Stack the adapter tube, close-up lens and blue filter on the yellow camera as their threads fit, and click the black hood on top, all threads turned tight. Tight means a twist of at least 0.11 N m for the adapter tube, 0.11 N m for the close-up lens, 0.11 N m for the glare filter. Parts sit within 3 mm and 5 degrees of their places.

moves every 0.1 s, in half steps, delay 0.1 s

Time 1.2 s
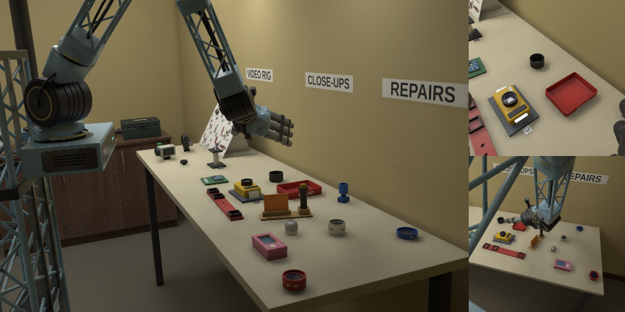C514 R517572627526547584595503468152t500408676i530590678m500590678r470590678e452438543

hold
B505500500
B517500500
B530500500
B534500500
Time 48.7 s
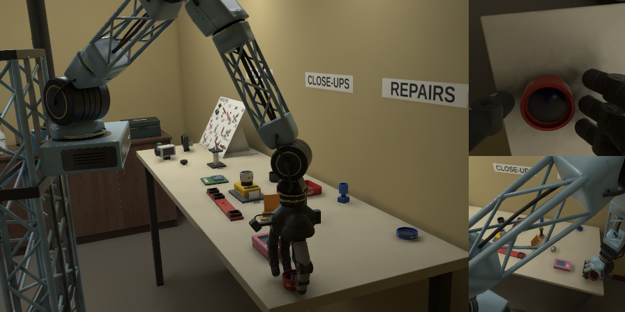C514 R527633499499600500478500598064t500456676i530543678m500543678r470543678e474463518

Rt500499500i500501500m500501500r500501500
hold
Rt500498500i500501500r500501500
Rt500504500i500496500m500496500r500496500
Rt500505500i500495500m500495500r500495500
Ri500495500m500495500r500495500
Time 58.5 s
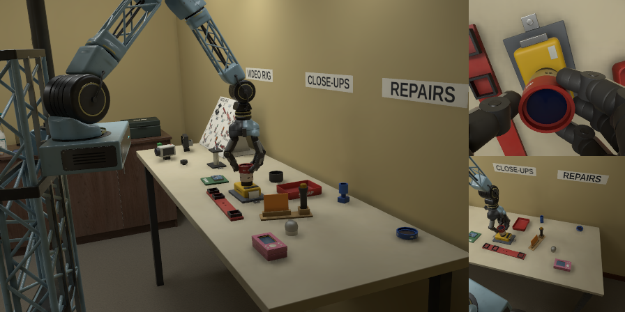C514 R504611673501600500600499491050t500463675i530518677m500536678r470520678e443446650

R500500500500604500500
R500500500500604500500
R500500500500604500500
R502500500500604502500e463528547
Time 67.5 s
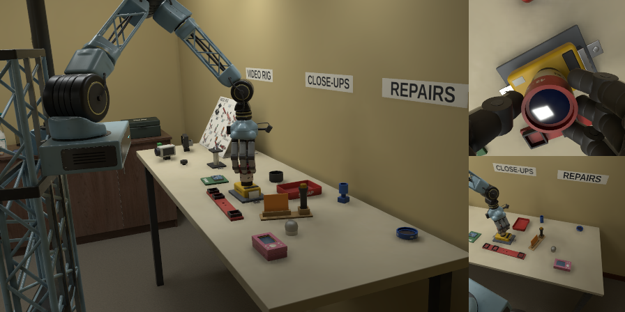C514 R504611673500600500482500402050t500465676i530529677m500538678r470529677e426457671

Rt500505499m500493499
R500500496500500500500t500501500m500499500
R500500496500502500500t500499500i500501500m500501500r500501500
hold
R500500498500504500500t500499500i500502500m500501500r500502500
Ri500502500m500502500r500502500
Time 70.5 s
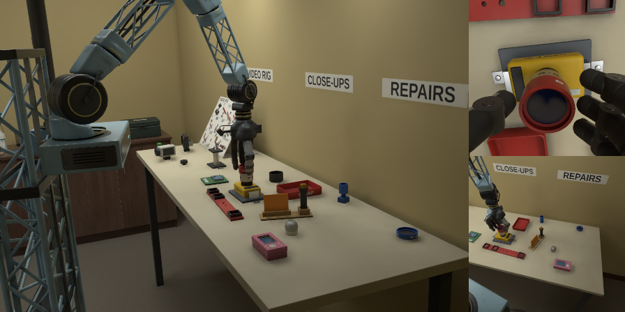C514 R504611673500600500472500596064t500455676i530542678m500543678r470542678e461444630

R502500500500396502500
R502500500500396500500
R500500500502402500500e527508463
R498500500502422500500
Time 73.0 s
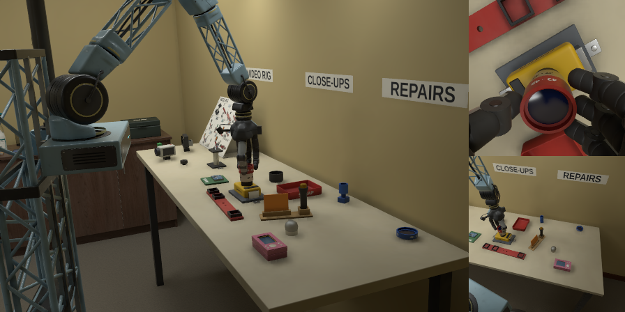C514 R504611672500600500530500595051t500463675i530529677m500538678r470531677e455444636

R500500502500604500500
R500500500500602498500
R500500500498602500500
R500500500498604500500
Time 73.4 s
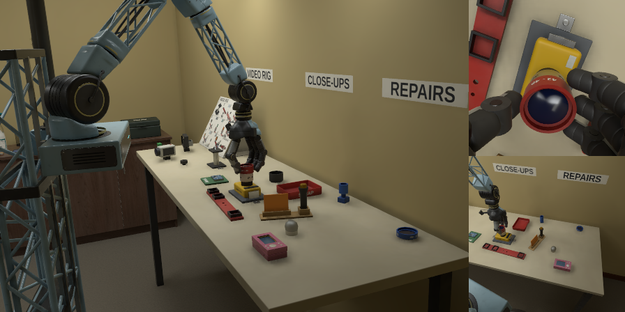C514 R504611673500600500590500543051t500463676i530529677m500537678r470530677e447445646

R502500500498604500500e461514549
R502500500500604500500
R502500500500604500500
R502500500500604500500
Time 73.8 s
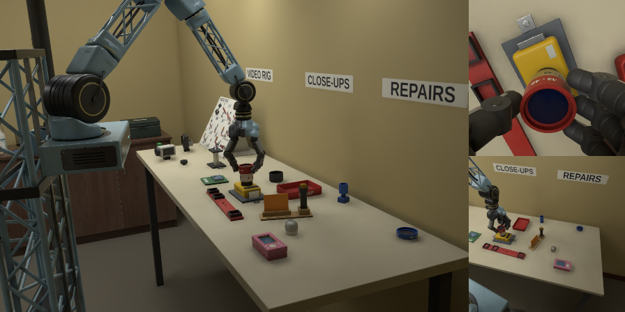C514 R504611673500600500598500481051t500463676i530528677m500537678r470530677e441447653

R502500500498604500500
R500500500498604500500e459524549
R502500498498604500500
R502500498500602498500
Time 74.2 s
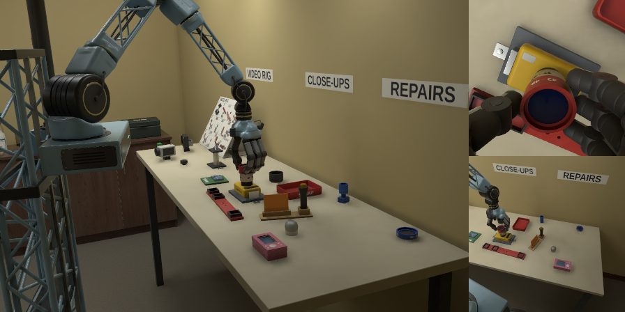C514 R504611673500600500561500420051t500463676i530528677m500537679r470530677e434451661

R502500498500600498500t500511498i500499500m500489498r500499500
R500500498500584500500e469526535
R500502498500562500500
R500500498500534500500
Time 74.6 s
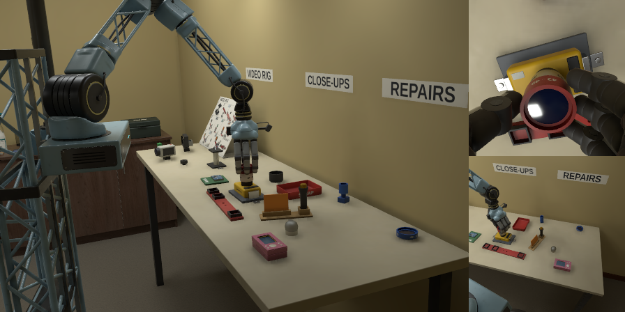C514 R504611673500600500492500400050t500464676i530528677m500538679r470529677e426457670

hold
hold
hold
R500500498500500500500t500505499m500494499
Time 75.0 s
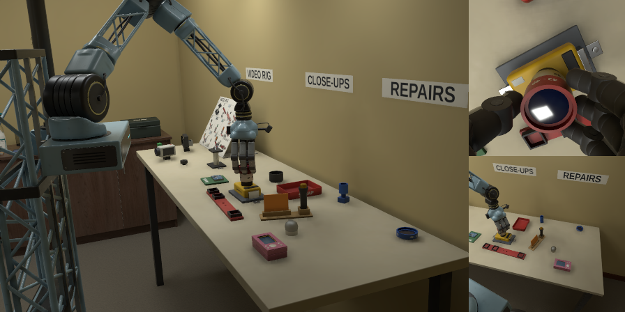C514 R504611673500600500482500402051t500464676i530528677m500538679r470529677e425457671

Rt500499500m500499500
R500500498500502500500i500501500m500501500r500501500
R500500498500504500500t500499500
Ri500502500m500501500r500502500
R500502498500500500500t500499500i500502500m500502500r500502500
R500500498500482500500t500495500i500506500m500505500r500506500
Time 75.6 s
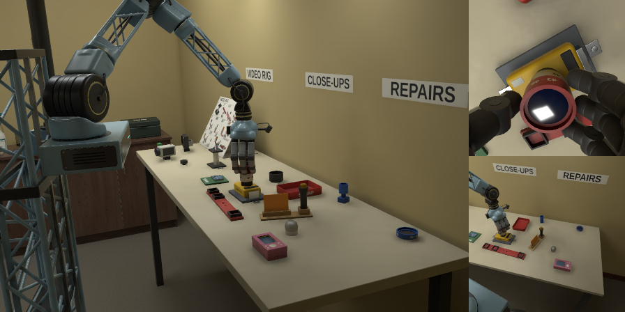C514 R504611673500600500480500402054t500462676i530528677m500539679r470530677e425457671

R500500500500458500500t500491500i500512501m500507500r500511501
R500500500500428500500i500512501m500505500
R498500500500408500500t500496500m500502500r500508501
R500498500500398500500t500500499m500499499
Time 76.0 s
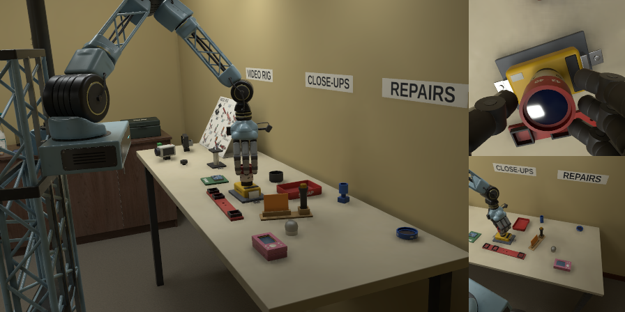C514 R504612673500600500515500401067t500455676i530540678m500545679r470540678e430454666

R498498498500394500500m500498499e533476461
R500500500500394502500
R498500498500394502500m500499500
R500500500500396500500
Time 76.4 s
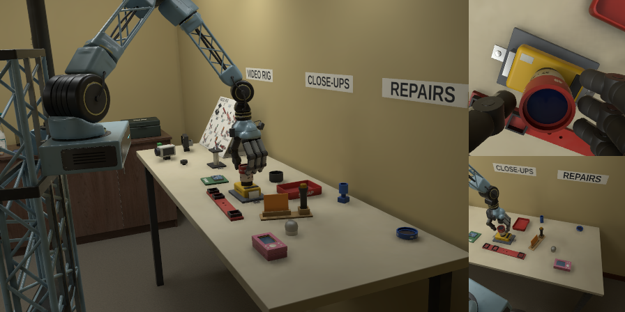C514 R504612673500600500571500430064t500455676i530542678m500543678r470542678e435450660

R500498498502396500500
R498498498502394500500
R500498498500394502500
R500500498500396502500e531492465
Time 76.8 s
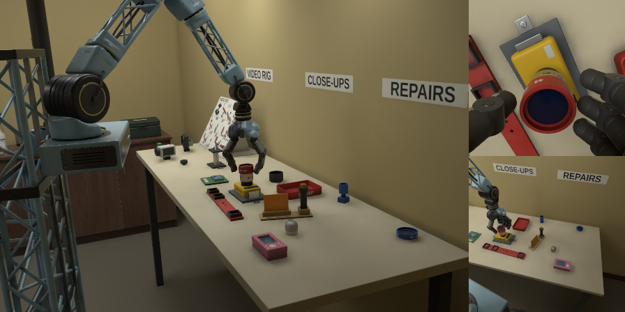C514 R504611673500600500600500505064t500456676i530542678m500543678r470542678e445446649

R500500500500396502500
R500500500502396500500
R502498498502396500500
R500500498500396500500
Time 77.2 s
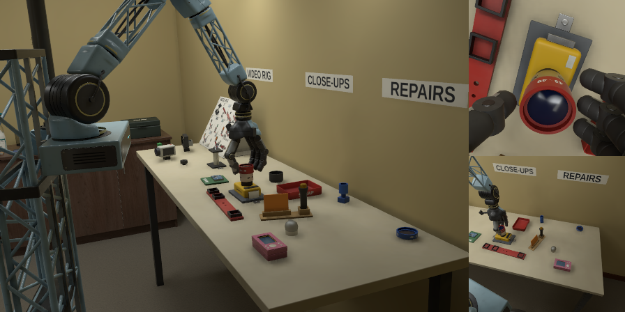C514 R504611673500600500571500571064t500456676i530542678m500543678r470542678e451444641

R500500500500394500500
R500500500500394500500
R502498498500396502500
R500500498500396502500
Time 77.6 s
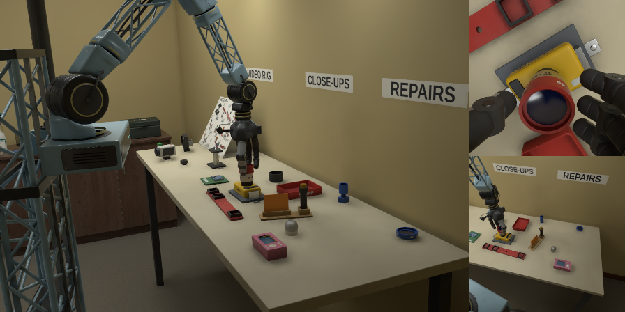C514 R504611673501600500504500600064t500456676i530542678m500543678r470542678e458444633

R500500500500396502500
R500500500502396500500e533504461
R502500500502396500500
R502500500502396500500
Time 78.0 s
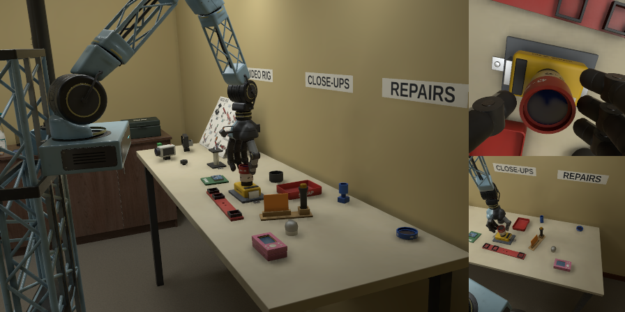C514 R504611673500600500444500583064t500456676i530542678m500543678r470542678e463445627

R502500500500398500500
R500500500500416500500
R498500500500438500500
R500500500500466502500
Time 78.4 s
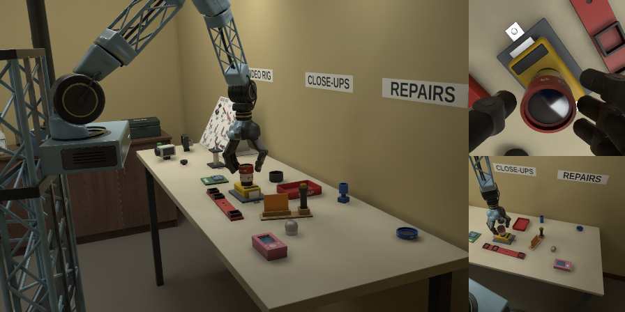C514 R505611673501600500404501528064t500456676i530542678m500543678r470542678e470446619

hold
hold
hold
Rt500501500i500498500m500498500r500498500
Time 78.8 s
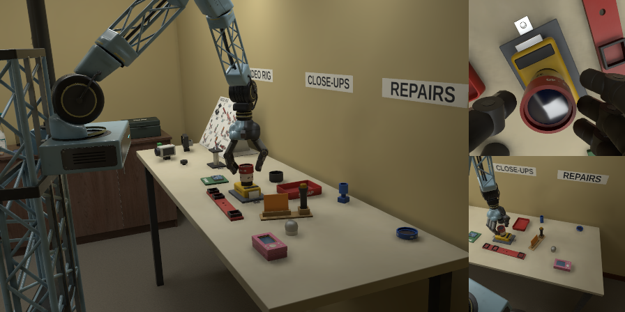C514 R505611673500600500401500513064t500456676i530542678m500543678r470542678e472447617

R500500500500504500500t500505500i500495500m500495500r500494500
Rt500508500i500491500m500492500r500491500
R500500500500506500500t500511500i500489500m500489500r500489500
R500500498500522500500t500512500i500488500m500488500r500489500
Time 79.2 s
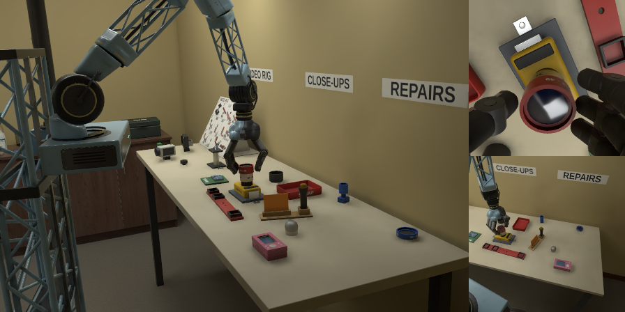C514 R504612673500600500401500515054t500460676i530536678m500538678r470536678e472447617

R500498498500544498500t500499500i500495500m500501500r500494500
R498500500500570498500t500501500i500499500m500498499r500499500e471490535
R498500498500592500500t500507498i500499499m500495498r500499499
R500500498500602500500t500515496i500495498m500491498r500495498
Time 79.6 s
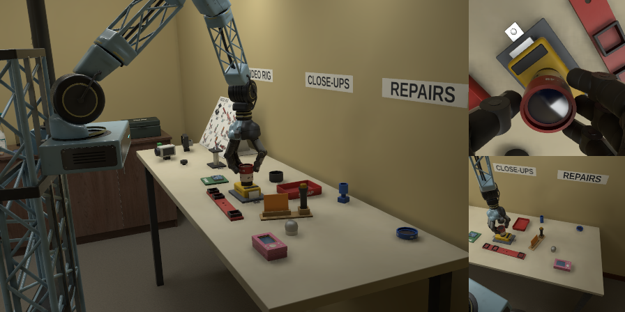C514 R504611673500600500413500549053t500462676i530529678m500538678r470529678e467445622

R500500498500604500500t500520495i500493498m500489498r500492498
R498500500500604500500t500517495
R498500502498604500500t500517496i500496499m500486498e461496547
R498498502498604500500m500485497
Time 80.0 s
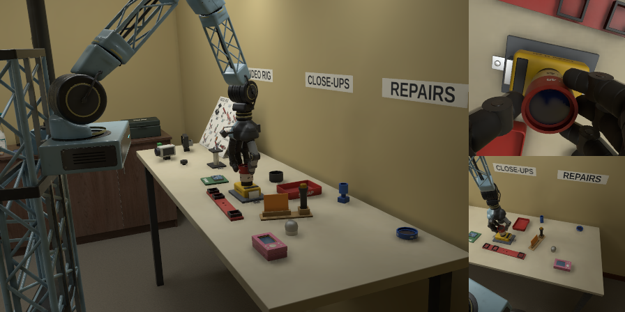C514 R504612672500600501468499595050t500465675i530524677m500538678r470524677e461444630

R498498502498604500500
R500500502498604500500
R500500502498604498500
R500500502498604498500
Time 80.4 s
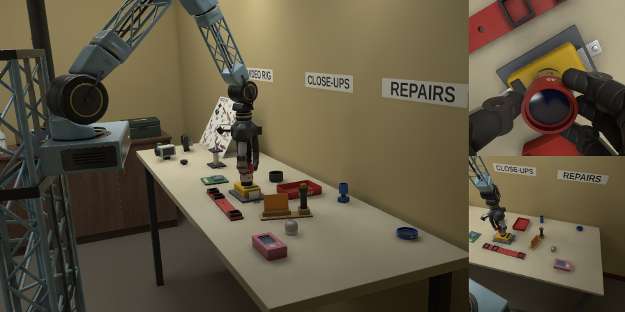C514 R504612672499600500539500592050t500465676i530523676m500538678r470524677e454444638

R500500502500604500500e461506547
R502500502500604500500
R502500502498604500500
R502500502498604500500
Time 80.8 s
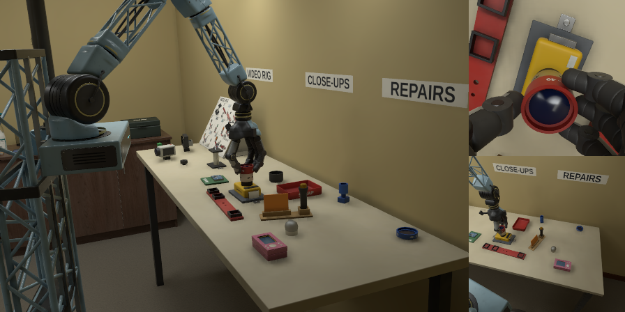C514 R504612673500600500590500543050t500465676i530523676m500538678r470524677e446446647

R502500500498604500500
R502500500498602500500
R502500500498602500500
R504500500500604500500
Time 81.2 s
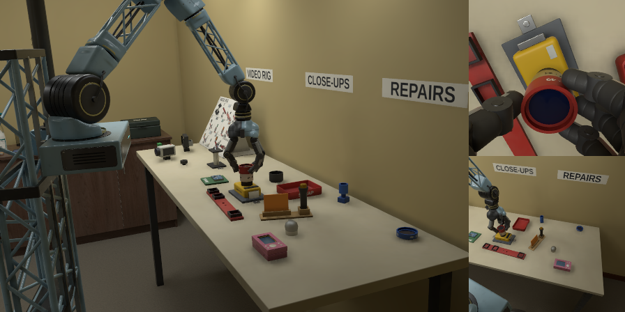C514 R504612673500600500598500481050t500465676i530523676m500538678r470524677e441447653

R504500498500604500500
R502500498500604500500
R502500498498604500500e459526549
R502500496498604500500
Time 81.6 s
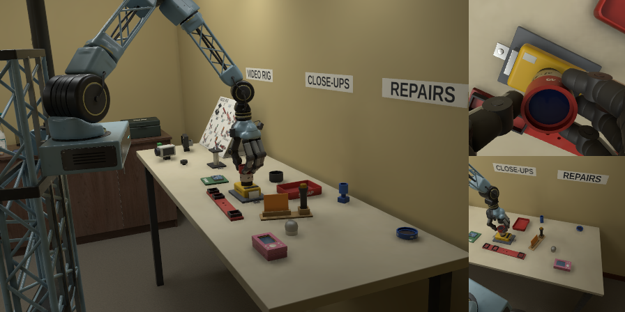C514 R504612673500600500561501421050t500465676i530523676m500538678r470524677e434451661

R502500498498602500500
R502500496500592500500
R502500496500576500500e473524531
R500500496500554500500
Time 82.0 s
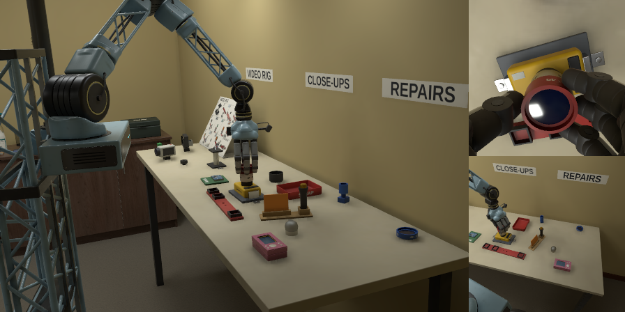C514 R504612673500600500489500401050t500465676i530523676m500538678r470524677e426457671

R500500496500534500500
R500500496500516500500
hold
hold
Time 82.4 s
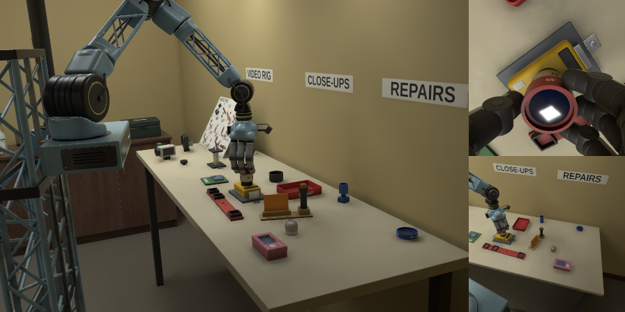C514 R504612673500600500468500405050t500465676i530523676m500538678r470524677e424459673

R500500496500500500500t500513496i500499500m500489498
R500500496500502500500t500504499m500496500r500499500
R500500496500504500500t500499500i500501500m500501500r500501500
hold
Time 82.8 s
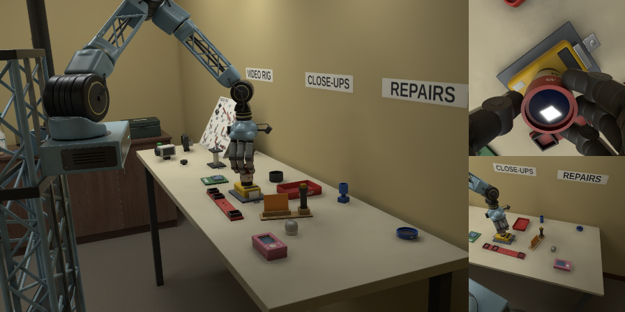C514 R504612673500600500467500406052t500464676i530523676m500539679r470524677e424459673

R500498498500500500500i500502500m500501500r500501500
R500494498500494500500t500499500i500502500m500501500r500502500
R500482498500478500500t500498500i500504500m500503500r500504500
R500470498500460500500t500494500i500510501m500506500r500510501
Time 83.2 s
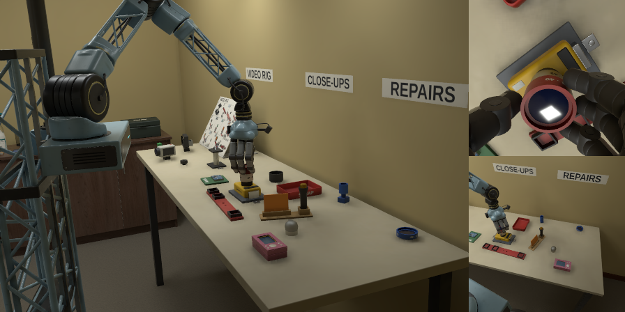C514 R504610673500600500472500404055t500462676i530526676m500540678r470526677e424458672

R498462498500438500500t500490499i500516501m500509499r500516500
R500464498500422500500t500489500i500518502m500511500r500518501
R506464494500412502500t500490500i500515501m500510500r500515500e517460458
R518466482500410502500t500495500m500505500
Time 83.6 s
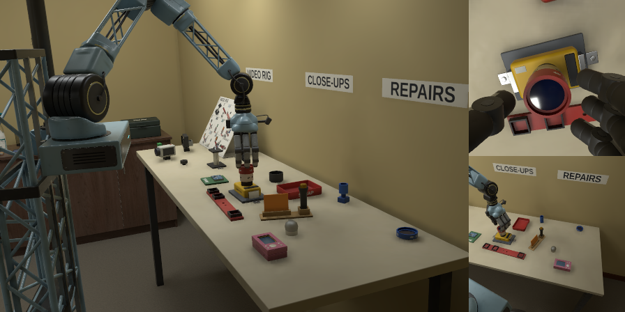C514 R505604673501600500514500401073t500453676i530541678m500550678r470542678e425451666

R543472455500414500500i500505500m500501500
R571478429500418500500m500499500r500502500
R586486412500420500500m500498500
R586494412500420502500m500497500
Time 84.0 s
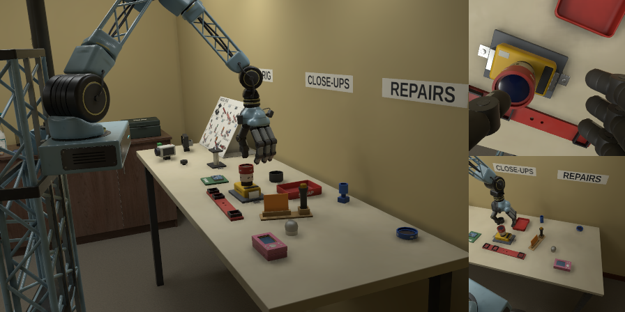C514 R515599663500600500567500426080t500449676i530548678m500552678r470548678e434445655

R582498414500422500500m500497500
R584500414502422500500m500497500e579504432
R584502414502422500500e577508431
R584504414500422500500
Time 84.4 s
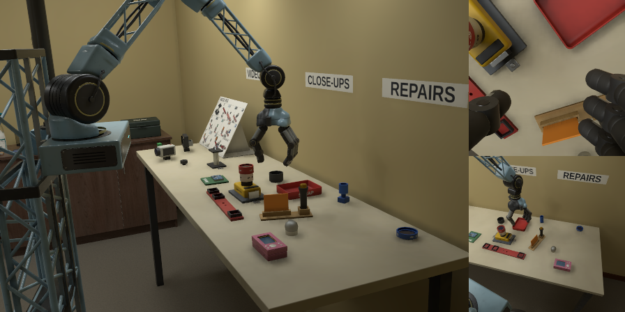C514 R531598645500600500596500472077t500450676i530548678m500549678r470548678e451444641

R584502414500422500500
R584502412500422500500
R586502410502420500500
R588504410502418500500
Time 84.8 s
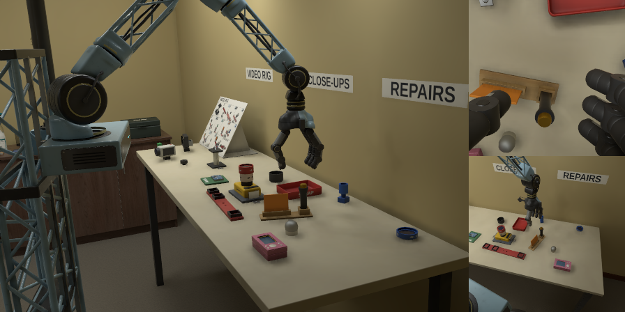C514 R548599628499600500596501527076t500449676i530548678m500549678r470548678e466447626

R590504408502416498500
R592504406500414498500
R594504404500412498500e560536413
R596502402502412498500e558542411
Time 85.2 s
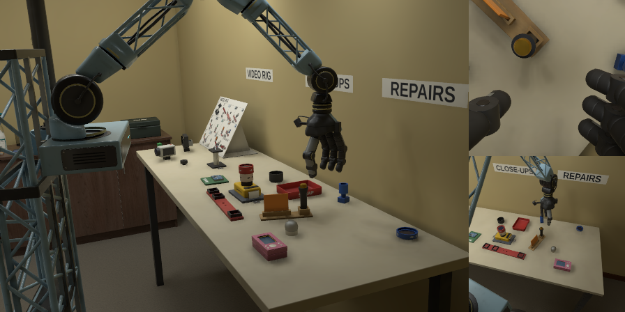C514 R567600609500600500565501576076t500449676i530548678m500549678r470548678e480452608

R596504402502410500500
R594504402500412500500
R594504406500412498500
R592506408502422498500
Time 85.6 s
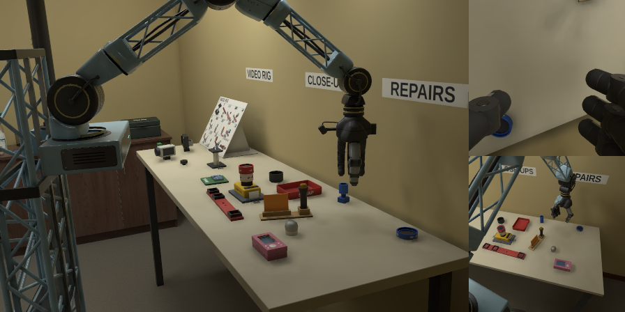C514 R588600587499600499501501600076t500449676i530548678m500549678r470548678e494465585

R594512404502438498500
R592526406500460498500
R586544412500482498500
R571562429
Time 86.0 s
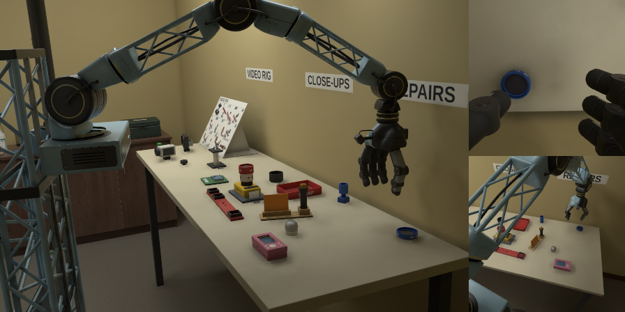C514 R604604571499600500470500595076t500449676i530548678m500549678r470548678e501478573

R551580447
R531580471
R512562490
R504536500
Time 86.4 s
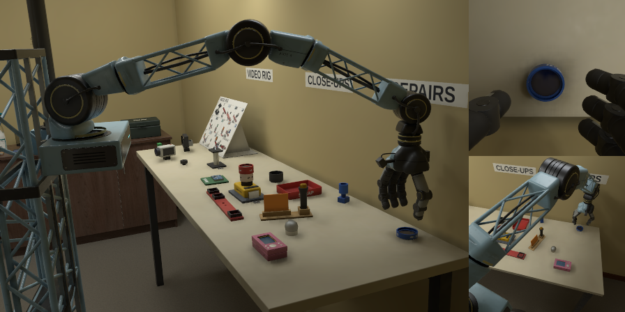C514 R614618561499600500470499595076t500449676i530548678m500549678r470548678e509500567

R498516502
hold
hold
hold
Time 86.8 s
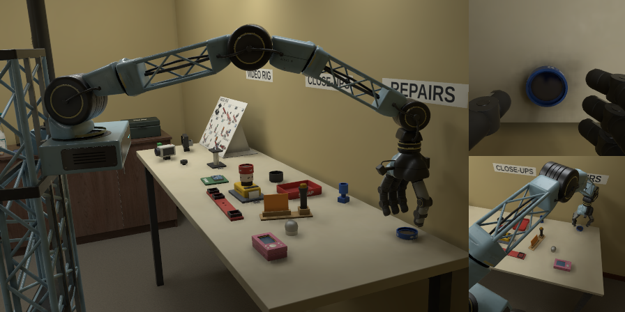C514 R614622561500600500470500595076t500449676i530548678m500549678r470548678e509503567

hold
R502528502t500501500i500499500m500499500r500499500
R504554504i500499500m500500499r500500501
R504570502t500505500i500498500m500498500r500498500
